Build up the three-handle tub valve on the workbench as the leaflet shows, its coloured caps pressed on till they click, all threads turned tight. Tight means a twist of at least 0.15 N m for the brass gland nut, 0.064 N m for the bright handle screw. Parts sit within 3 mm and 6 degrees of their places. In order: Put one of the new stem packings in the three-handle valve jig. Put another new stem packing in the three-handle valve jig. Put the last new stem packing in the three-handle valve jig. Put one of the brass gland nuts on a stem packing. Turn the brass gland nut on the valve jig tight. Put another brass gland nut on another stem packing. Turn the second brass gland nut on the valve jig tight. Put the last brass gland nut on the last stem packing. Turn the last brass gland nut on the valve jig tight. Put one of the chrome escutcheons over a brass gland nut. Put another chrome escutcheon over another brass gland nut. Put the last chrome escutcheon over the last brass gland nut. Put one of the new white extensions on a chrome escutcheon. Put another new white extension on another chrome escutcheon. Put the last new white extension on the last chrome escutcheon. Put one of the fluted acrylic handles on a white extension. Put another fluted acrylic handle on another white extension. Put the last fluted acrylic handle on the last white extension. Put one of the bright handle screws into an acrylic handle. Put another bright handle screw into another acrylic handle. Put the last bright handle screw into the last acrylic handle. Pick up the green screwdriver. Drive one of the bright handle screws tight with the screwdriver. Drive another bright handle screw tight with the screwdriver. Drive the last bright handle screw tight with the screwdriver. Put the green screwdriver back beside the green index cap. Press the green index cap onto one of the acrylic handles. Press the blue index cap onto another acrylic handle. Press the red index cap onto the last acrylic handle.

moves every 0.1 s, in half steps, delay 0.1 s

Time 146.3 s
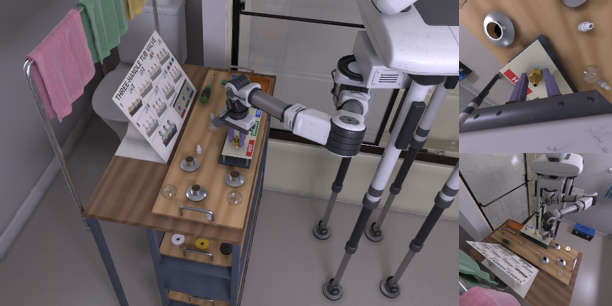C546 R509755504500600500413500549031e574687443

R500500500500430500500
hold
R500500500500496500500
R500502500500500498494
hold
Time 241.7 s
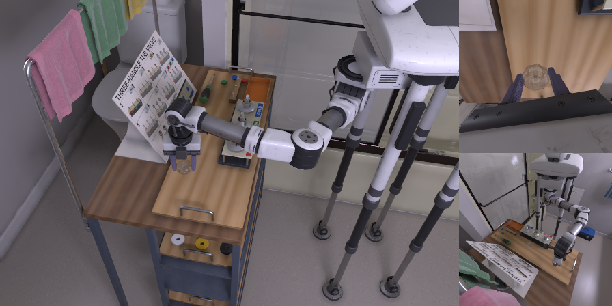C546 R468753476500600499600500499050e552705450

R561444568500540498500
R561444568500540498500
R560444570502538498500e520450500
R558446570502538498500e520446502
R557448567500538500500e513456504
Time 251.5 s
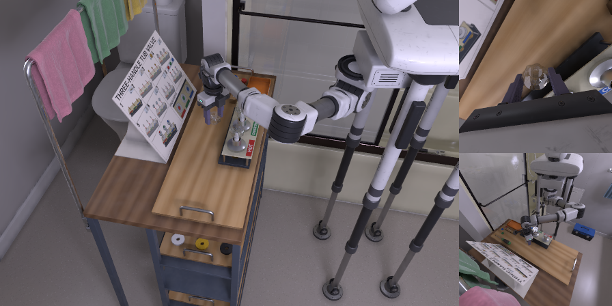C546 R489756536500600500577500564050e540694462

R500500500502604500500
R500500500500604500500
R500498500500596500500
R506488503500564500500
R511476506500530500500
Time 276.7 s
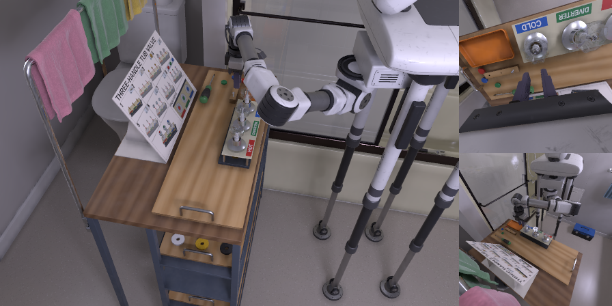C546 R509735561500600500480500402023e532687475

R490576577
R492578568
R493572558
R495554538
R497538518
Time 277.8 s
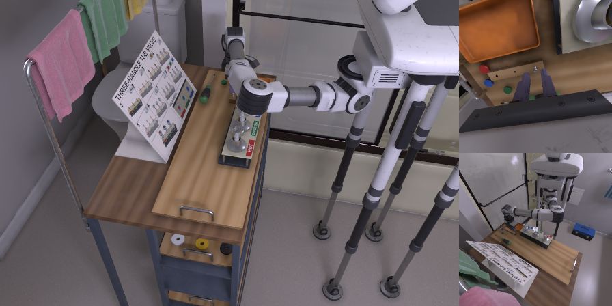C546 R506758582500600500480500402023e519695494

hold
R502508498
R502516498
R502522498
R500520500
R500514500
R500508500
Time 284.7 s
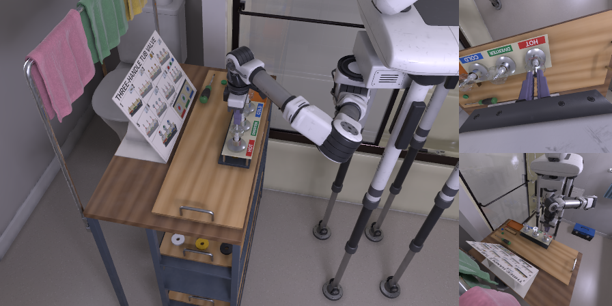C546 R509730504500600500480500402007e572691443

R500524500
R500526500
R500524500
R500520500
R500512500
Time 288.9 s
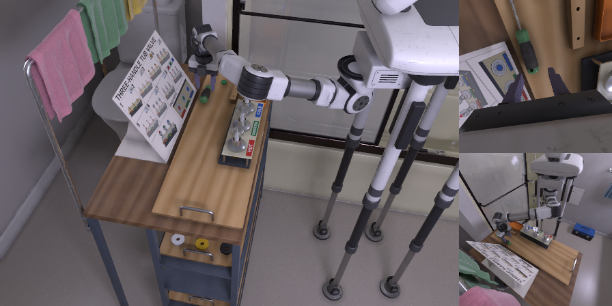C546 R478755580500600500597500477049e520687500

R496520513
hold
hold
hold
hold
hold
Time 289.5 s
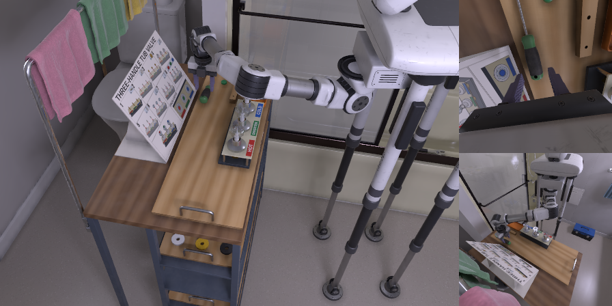C546 R478758583500600500598500479049e518689504

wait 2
R498512500
R498524500502498500500
R498542500
R500552498
R500548500
R500534500
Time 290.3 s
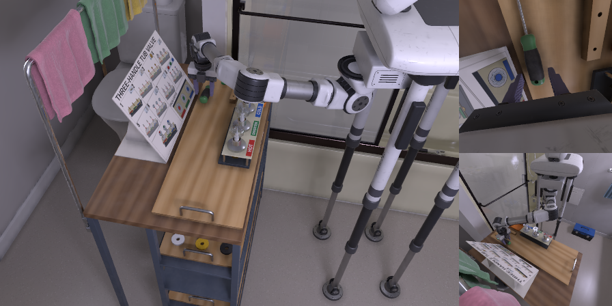C546 R477766582500600501598500480049e517693503

R500518500
R502510500
hold
hold
R500500500500500500496
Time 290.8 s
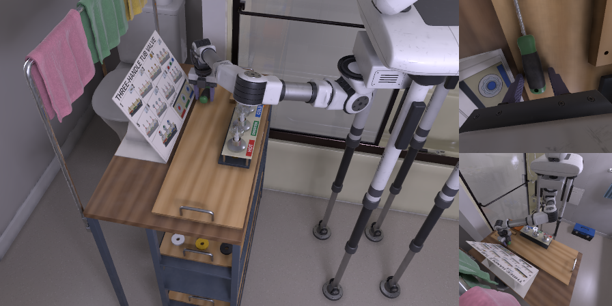C546 R477771583500600501598500480049e517695503

hold
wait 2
R500500500500500500496
hold
R500500500500500500496
hold
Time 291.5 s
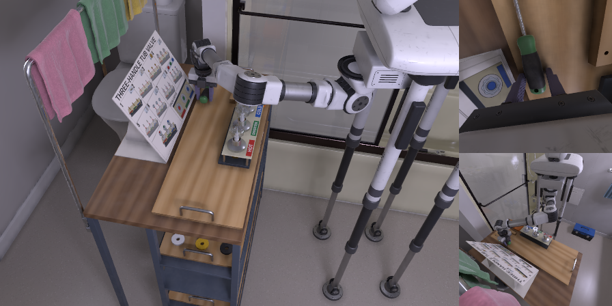C546 R477771583500600501598500480041e517695503

R500500500500500500496
hold
R500500500500500502496
hold
R500500500500500500496
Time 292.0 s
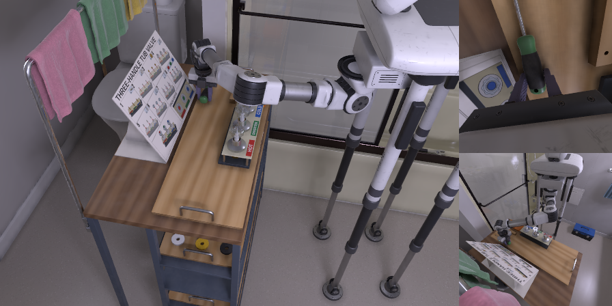C546 R477771583500600501598500480033e517695503

hold
R500500500500500500505
hold
hold
R500488500
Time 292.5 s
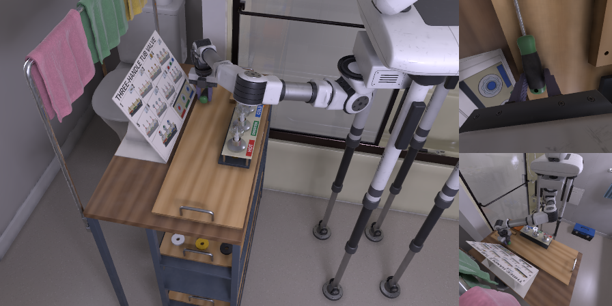C546 R477771583499600501598501480032e517695503

R500472500
R500452502498506502500
R500444502493512503500
R499450504489522504500
R499462504485528505500
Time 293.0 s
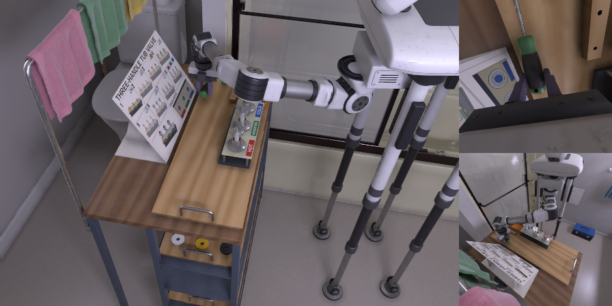C546 R477763583498600499597501476032e518691504

R499470504482532507500
R499472504480534509500e499486526
R499472504482534509500e496500520
R499472504482534509500e499496518
R499472504484534511500
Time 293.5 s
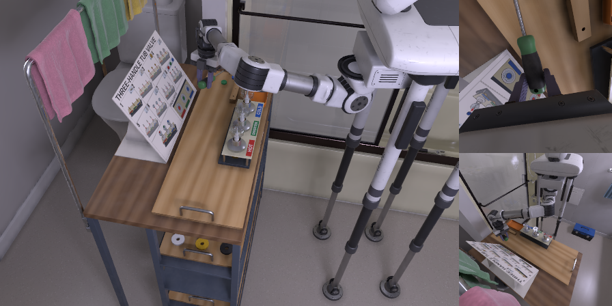C546 R477754584490598485587502450032e518687510

R499470506485534514500
R497470506485534514500e501494504
R497472506485534514500e498504502
R499474506487534514500
R499472506487534516500
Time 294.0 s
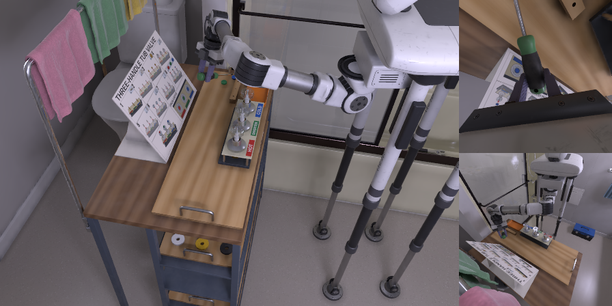C546 R477747585473594477568501426032e518684513

R499472506489534516500e501498492
R497474506491534517500e499508486
R495476505492534519500e503500482
R497474508492534519500e504500480
R499474508492534519500e500512478
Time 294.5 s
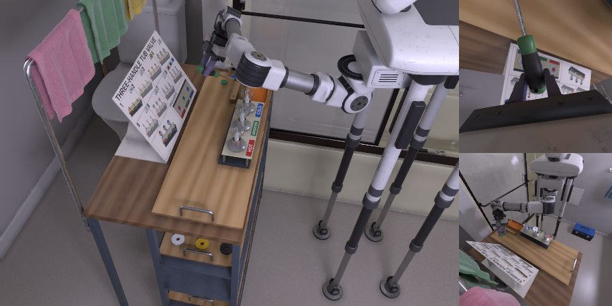C546 R476741586453586480542502409032e519683510

R499478508492532519500
R497480508494532519500e505504472
R499478508498534520500e502518466
R499480508500534520500e502524458
R497482508500534520500
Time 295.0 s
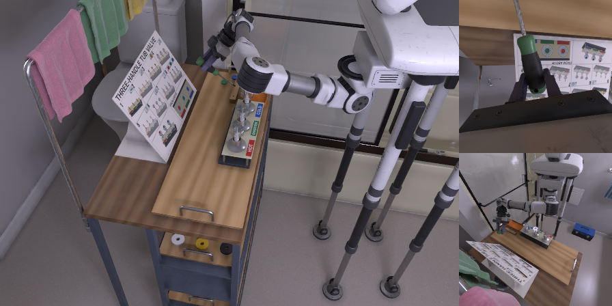C546 R476735589435576492514501401032e519685504

R499484508500534520500
R499488508501532518500
R501496506499528516500
R501506504500520512500
R506518503501512506500
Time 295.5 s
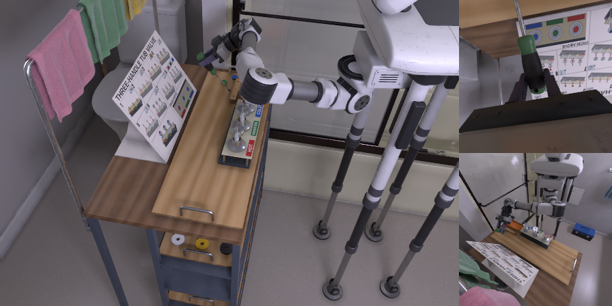C546 R476732591424564512485501401032e522686494

R506524501
R506516499499500496500
R511502498498500489500
R519490495496500479500
R530488493493500470500
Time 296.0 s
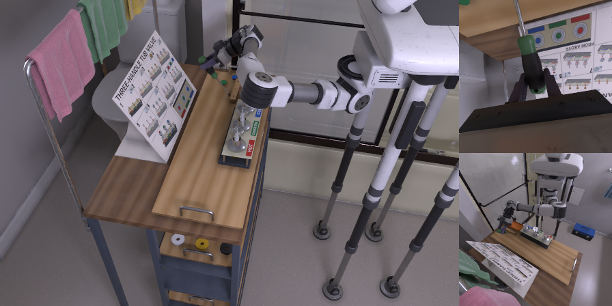C546 R477735591425564516480501402032e522688492

R538486493493500462500
R542484493491500460500
R542484491491500458500
R542488491491500458500e494504509
R542490491491500458500
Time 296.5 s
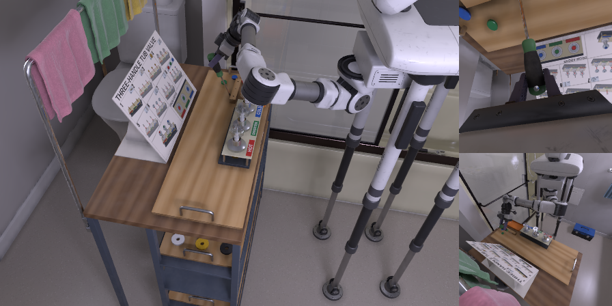C546 R486732589447584511480501402032e523685493

R542492491491502460500
R545492490491502460500
R545494490491500460500
R542496491491500460500
R538498493492500464500e496498513
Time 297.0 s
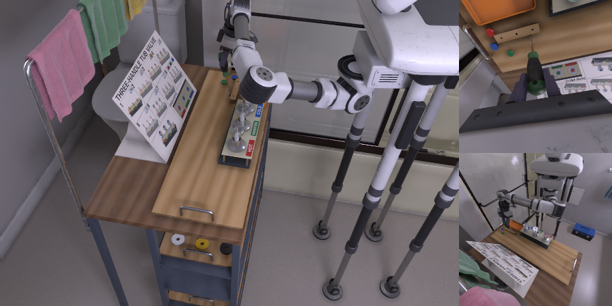C546 R497729587479598505480500402032e521686496

R528498493494500475500e501492506
R519498495497500483500
hold
R504500499499500496500
hold
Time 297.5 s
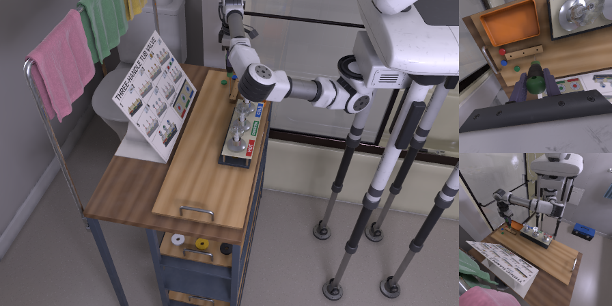C546 R503729585499600501480501402031e521686498

R500500500498500498505
hold
hold
R500498498500500500500
hold
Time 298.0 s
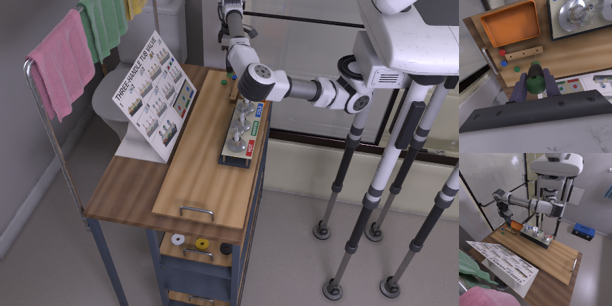C546 R503729586500600500480500402031e521686498

hold
hold
R496490501
R493476503
R494450499
R499426494500498502500
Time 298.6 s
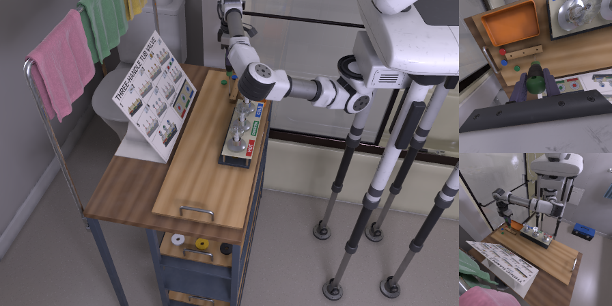C546 R502727586500600500480500402031e521685499

R504408489500486502500
R509404483500472500500
R512400478500464498500
R515400472500464500500
R522414459500464500500
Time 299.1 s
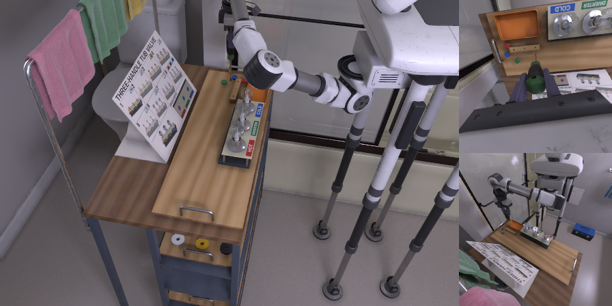C546 R504705582500600500496500400031e526674499

R529436442500464500500
R537468421500464500500
R543494410500464500500e555488412
R545506411500466498500
R541508418500470498500
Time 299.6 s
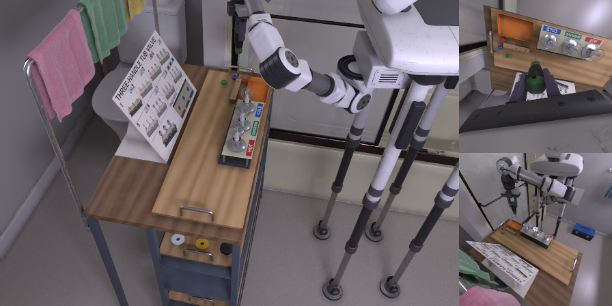C546 R512692567499600501528501404031e537666486

R529506440498478500500
R519504463498480500500
R509502483500452498500e513500484
R503500494500418498500e505502493
R500500500500398498500e504498499
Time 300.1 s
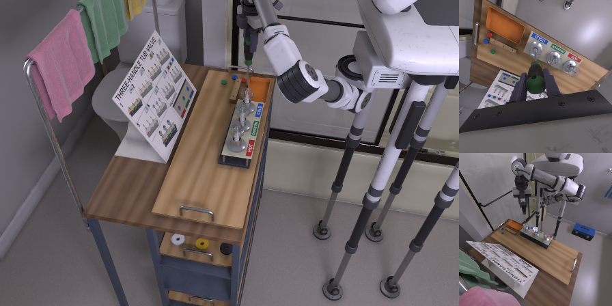C546 R518693553500600500553501415031e546667473

R500500500500394500500e506494501
R500500500500392500500e500500498
R500500500500392500500e494506501
R500500500500392498500e494506501
R500500500500392498500e502498500
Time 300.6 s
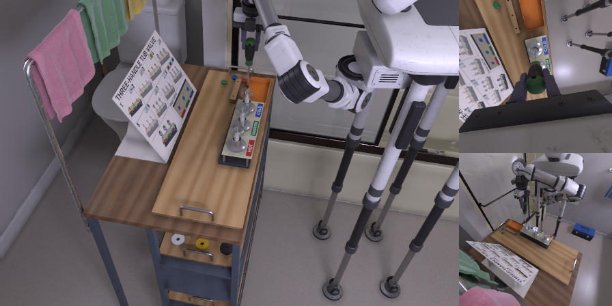C546 R518693553500600500600501491031e546667473

R500498500500392500500e504494499
R500500500500392500500e502498500
R500500500500392500500e500500500
R500500500500392498500e496506499
R500498500500392500500e498500500
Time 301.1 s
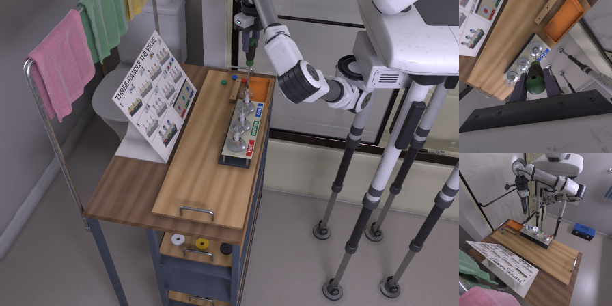C546 R518693553500600500566500575031e546666473

R500500500500392500500e502498500
R500500500500390500500e502498500
R500500500500390498500e500500500
R500498500500392498500e504496499
R500500500500392498500e500500500
